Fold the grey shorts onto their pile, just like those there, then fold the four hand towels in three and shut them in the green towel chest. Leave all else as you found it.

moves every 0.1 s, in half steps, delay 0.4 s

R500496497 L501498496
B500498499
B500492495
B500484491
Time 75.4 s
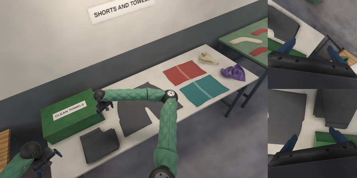C547 R410761430500600500432500427110e536720427 L345734324500600500432500427110e294697211

B499476487
R508500503 B499469483
B499462479
B498457475
B498452473
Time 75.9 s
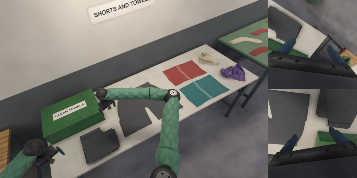C547 R419760436501600500430500429110e545720430 L351735331501600500430501428110e297697220

B498447470
L503496500 B497445469
B497443467
B497442467
B498445469
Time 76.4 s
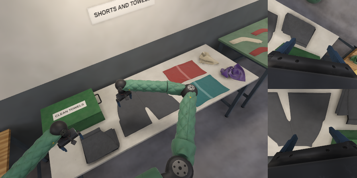C547 R451760455500600500424500435110e572720437 L376734357500600500425500434110e310697246

B498447470
B498450471
B498455474
B498460477
B499467481
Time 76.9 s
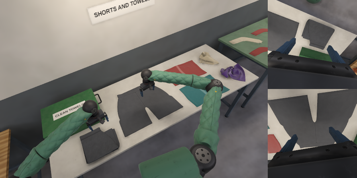C547 R505761480500600500416500445110e626720446 L417734392500600500417500445110e339697294

B499474485
B499482490
B500489494
hold
hold
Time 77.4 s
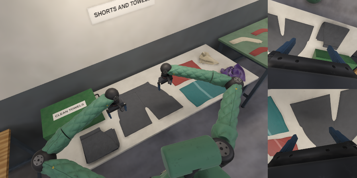C547 R538761491500600500412500452110e656720448 L444734410500600500412500452110e358697318

hold
hold
hold
hold
hold
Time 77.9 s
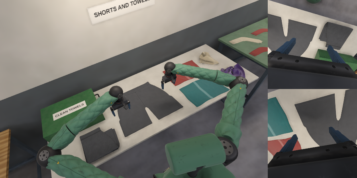C547 R542760492500600500412500453110e660720448 L447735412500600500412500453110e361697322

hold
R498496496
B503498498
B507495494
B512492491
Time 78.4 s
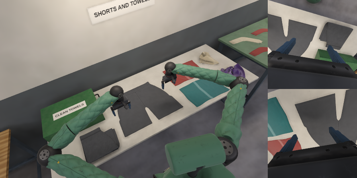C547 R543761492500600500412500453110e660720448 L447734413500600500412500453110e361697322

B518490487
B522487484
B526484481
B529482479
B530482477
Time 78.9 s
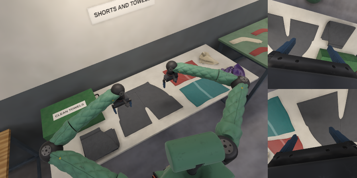C547 R548760498500600500411500455110e665720451 L451734421500600500411500455110e363697333

B530481477
B529482478
B529482478
B526484481
B521487484
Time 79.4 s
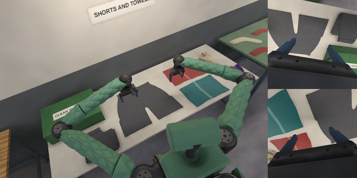C547 R566761515500600500407500462110e679720459 L463735446500600500408500462110e368697365

B516490487
B512492491
B507496496
hold
hold
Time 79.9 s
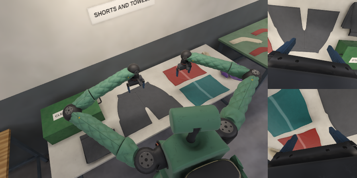C547 R583761528500600500405500469110e691720464 L475735466500600500405500468110e375697391

hold
hold
R498500499 L500500500
R490500490 L495502504
R475502477500498500494 L486508509500498500493
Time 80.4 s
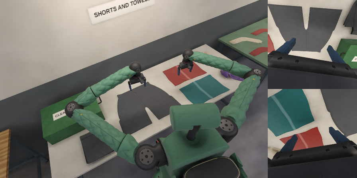C547 R584760529500600500405500469110e693720465 L476734468500600500405500469110e376697394

R453506456 L473516517
R433512439500498500489 L464524526500498500488
R425516430500496500500 L459528532500496500500
R423516429500496500496e455506534 L460532535500496500496
R428516433500496500500e453504535 L461530533502496501500
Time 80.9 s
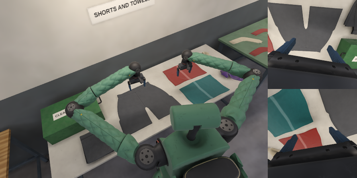C547 R579762525500600500405500468104e691721467 L474737471500600500405500468103e375699394

R426516432500496500495e449506537 L462528532502496501495
R425516430e445512539 L462528532
R425514430500498500496e439512540 L462530532501496498495
R426516432500496500500e437510539 L462530532
R426516432499496502495e433510538 L461530533502496501495
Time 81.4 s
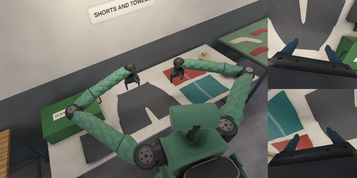C547 R561767509500600500406500465090e683722473 L464744480500600500406500465089e374703393

R425516430499496502500e427512539 L463530535
R428516433500496500496e423512538 L464528533500496500495
R426516432 L464528533500496500500
R428514433499498502495 L464528533502496501495
R426516432499496502500 L464530533e507518515
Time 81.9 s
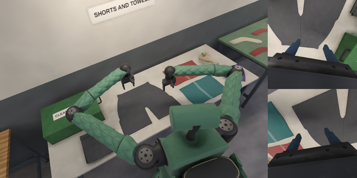C547 R541772491500600500407500463081e668723482 L454753489500600500407500462079e373708393

R428516433500496500495 L464528533500496500495e508512516
R428516433500496500500 L464528533
R428516433499496502496 L464528533502496501495
R428516433 L465528534502496501500
R431516432502496501495e407516516 L465528534502496501495
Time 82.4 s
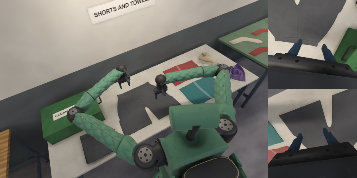C547 R521777473500600500408500460067e648725491 L443762499500600500409500459064e373712394

R429516431e397514512 L465530534
R428516433500496500496e400516509 L464528533500496500495
R429516434e399518503 L465526534
R431516432499496502495e404520499 L468528534502496501497
R431516432 L472534529
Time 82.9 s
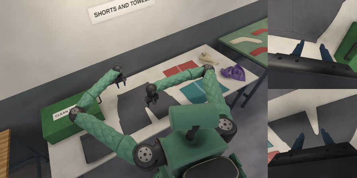C547 R501782455500600500410501457058e622729497 L433771509500600500410500456054e374715396

R431516435500498503497 L478536524502498501500
R429522434502496501500 L487548515
R429526438 L493554510
R428536445 L497556508
R430546454499500502500 L500556507
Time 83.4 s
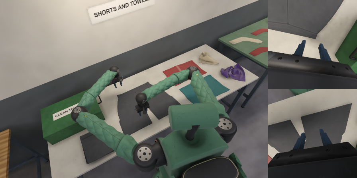C547 R479788435500600500411500454046e588733497 L423781518500600500412500453046e376720400

R430550457 L500556507
R433550456 L500556507
R430550454 L498558506
R433548456 L496552505
R449534468 L498538503
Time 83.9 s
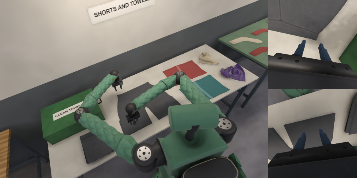C547 R461798422501600500412501453046e567738492 L421796520500600500412500453046e377726402

R471520482 L500522503
R490508493 L504508501
hold
hold
R501496498
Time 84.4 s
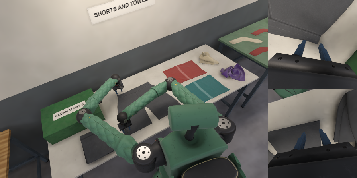C547 R444810412501600500412501453046e547747483 L419810522500600500412500453046e379734404

hold
hold
R504494498 L504494498
L504492498
hold
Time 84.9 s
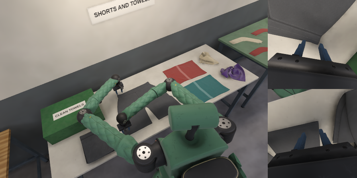C547 R443811412500600500412500453046e546747483 L420811522500600500412500453046e379734404

hold
hold
R501502498 L501502498
R501510498 L500508497
R500520497 L499520494
R498530496 L497530493
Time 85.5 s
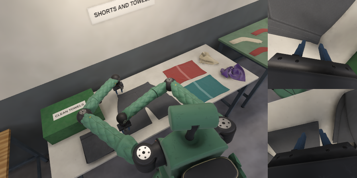C547 R443810412500600500412500453046e546747483 L420810522500600500412500453046e379734404

R496536495 L496536492
R498536496 L493534493
R500524497 L496524495
R501514498 L499514494
R501510498 L502508497
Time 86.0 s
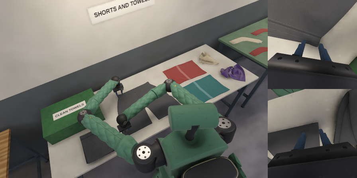C547 R443816411500600500412500453046e546749482 L419816521500600500412500453046e379736404

R501510498 L501508498
R501510498 L503508500
R503510500 L503508500
L501506498
hold
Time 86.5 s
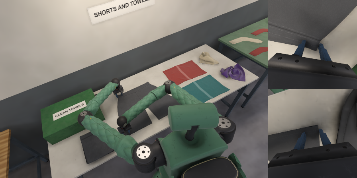C547 R442823411500600500412500453046e545753481 L418823521500600500412500453046e379739403

R501502498
hold
R503502500500500500490 L501504498499500502490
R504502498499500502490 L504502498499500502490e509504511
R506500499499500502490 L506500499499500502490e511502515
R507500500499500502490 L507500500
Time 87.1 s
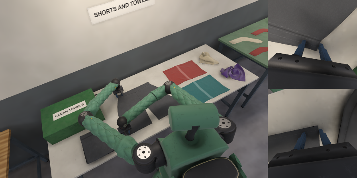C547 R442824411500600500412500453046e545753480 L418823521500600500412501453046e379740403

R509500501500500500490 L506500502499500502490
R509500501500500500495 L509500501500500500490
R509500501499500502490 L509500501500500500493
R509500501 L510500503
R510500503500500500492 L510500503500500503494
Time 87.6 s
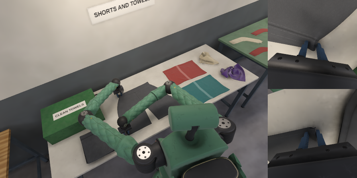C547 R443824411500600500412500453026e546754481 L419823521500600500412500453020e380739404

R512500501 L510500503
R510500500500500500495 L508500503500500500500
R510500500500500500495 L508500503
R510502503 L509500501
R509502501 L509500501
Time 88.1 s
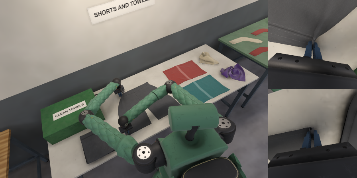C547 R445824412500600500412500453011e548753482 L421823522500600500412500453007e381739405

R507502500 L506500502
L504500501
hold
hold
R506490502499500502500 L504494501
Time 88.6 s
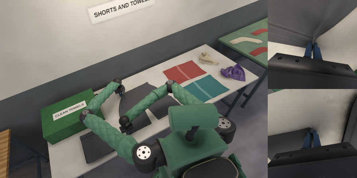C547 R446823413500600500412500453008e549753483 L422823523500600500412500453007e381739406

R508476503 L507486500500500503500
R513450507498500503500 L510470500498500506500
R515428506496500505500 L513456499497500508500
R521418508495500506500 L516450502497500508500
R526420509497500508500 L516450505495500506500
R528422513496500509500 L517452507495500506500
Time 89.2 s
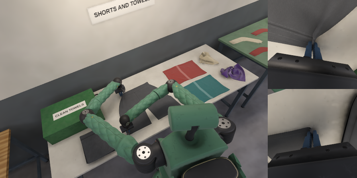C547 R447821414499600500412499453008e550752484 L423822523500600500412499453007e382739407

R533424516494500508500 L519454509497500508500
R537428517495500506500 L522458511496500509500
R541428518497500508500 L525458510496500509500
R545434520495500506500 L527458510496500509500
R546436521495500506500 L527458510497500508500
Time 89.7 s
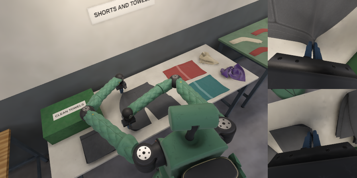C547 R453800417492600496412491453008e563742490 L426809525493600496412492453007e385731411

R551440522495500506500 L531464512495500506500
R554442524496500509500 L529464514496500509500
R557446527496500509500 L533466516496500509500
R559452528495500506500 L534468515496500509500
R560454529495500506500 L537472517496500509500
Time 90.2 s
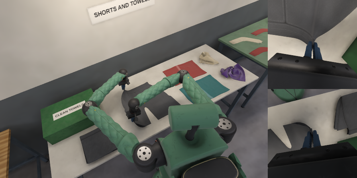C547 R463783422486599492413484454008e575736494 L432800527486599493413484454007e389726417

R562458530497500508500 L537474517496500509500
R566462531497500508500 L537476517496500509500
R567468534494500508500 L537478517496500509500
R570472533494500508500 L540482517496500509500
R570476533496500509500 L541484518497500508500
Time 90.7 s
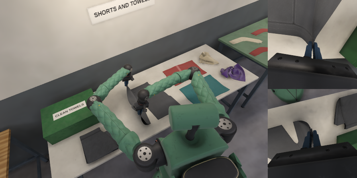C547 R480769431477597488415474455008e602732498 L441792533477597488415474455007e400721427

R570482533497500508500 L539486518497500508500e561494545
R570488533495500506500 L539488518496500509500e566500545
R570492533494500508500 L540490519496500509500e569506545
R569496535494500508500 L540498517496500509500
R569502535497500508500 L539498518496500509500
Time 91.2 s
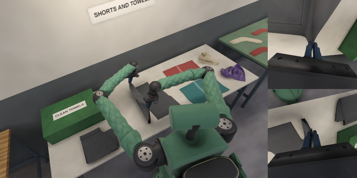C547 R496762440470594485417466456008e625734496 L450788537471594484417467456007e409719434

R569506535497500508500 L539500518496500509500
R568512532495500506500 L537504517497500508500
R568514532494500508500 L537506517497500508500
R564520531496500509500e593518444 L534510515496500509500
R562526530497500508500 L534512515496500509500
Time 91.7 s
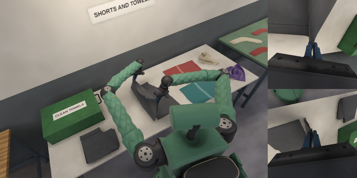C547 R517761451462591480420458457008e659739485 L462787544462590480420457458007e425717444

R560532529497500508500 L534514515497500508500
R559536531494500508500 L531514515497502508500
R558540530495500506500 L529520514496502509500
R553542526497500508500 L528522513496500509500
R550548524497500508500 L529524511496500509500
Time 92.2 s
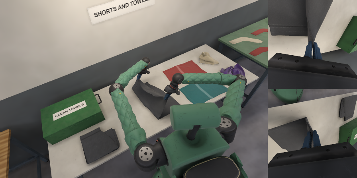C547 R535767461455586477424449459008e685744470 L473790549455586476424449459006e440720451

R548552522497500508500e545506451 L525526510497500508500
R544556522496500509500 L523528509497500508500
R541558522494500508500 L521528508496500509500
R539564518495500506500 L523534506496500509500
R535566516497500508500 L518534506497502508500
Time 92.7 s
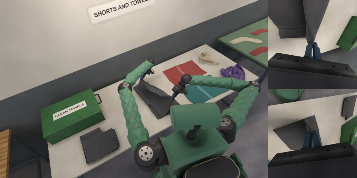C547 R550780469449581473428442462008e702746454 L481797554449581472428442462006e456725456

R528566513497500508500 L515534503497502508500
R525570510497502508500 L512536501497500508500
R521572508495502506500 L508536499496500509500
R517570507495500506500e499520494 L507536497496500509500
R509552504498500506500 L505526496
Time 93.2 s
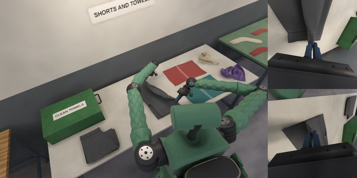C547 R560796474443576469433435464008e709748445 L486805556443576469432436464006e469732459

R504532501 L502514494499502504500
R500512497 L496502492
hold
hold
R500498497
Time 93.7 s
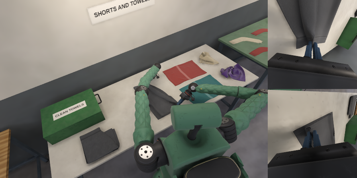C547 R566815477437571467437429467008e711752440 L489816558438571466437430467006e484742459

hold
hold
hold
R497498498
hold
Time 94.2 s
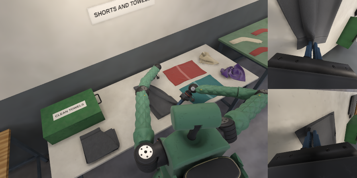C547 R566816477438571467437430467008e712753440 L489816558437570467438429467006e484742459

hold
R498496496
hold
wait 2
R499498494500500500515 L499498492500498500516
R500498493
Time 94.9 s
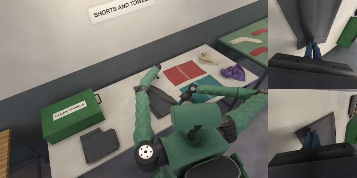C547 R566816477438571467437430467008e711753441 L489816558437570467438429467006e484742459

R500496493500500500520 L499498492500500500522
R499496494 L499496492
hold
hold
hold
hold
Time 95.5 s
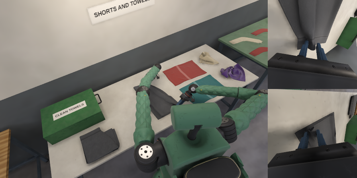C547 R566816476438571467437429467028e712753440 L489816558437570466438429467028e485743459

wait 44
R504494501500500500503 L502494494502500497500
R514488505502500497500 L510486497503500492500
R529474514505500494508 L525474503508500486507
R550460524505500489500 L545460513512500477500
R550450524508500486503 L545450506513500475507
R530442517511500481500 L529446487513500475500
R509440509511500478503 L511442471512500477503
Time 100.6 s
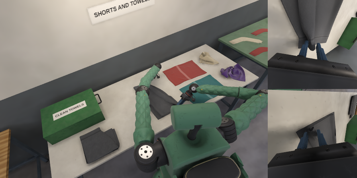C547 R570814478439573468436431466036e713750439 L493814559441575469434433465033e484740460

R501434508510500475500 L507436460512500477500
R504430508513498475503 L510430455513498475503
R507426507513498475500e482480531 L514424453513498472500
R507426507513500475500e477482535 L512424449512500474500
R499436504511500478500 L502434442509500477500
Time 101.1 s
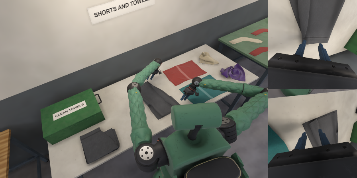C547 R577799483453585475425447461042e715743439 L501799556459589479421454459043e462727458

R489446502509500481500 L491446434507500483500
R482456501507500483500 L480456429505498486500
R480458503508500486503 L476458424504498488503
R480458500508500486500 L476460421504500488500
R481460499508500486500 L479460420504500488500
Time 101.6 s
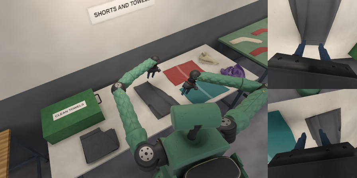C547 R578783485470594484417466456045e711739445 L503783544477597489414475455046e439719451

R481460499508500486500 L479460420504500491500
R480460500508500486500 L477458419504500491500
R480458500508500486500 L478458422503500490500
R480458500505500486503 L478460422504500488500
R480460500505500486500e455484541 L476460421504500488500
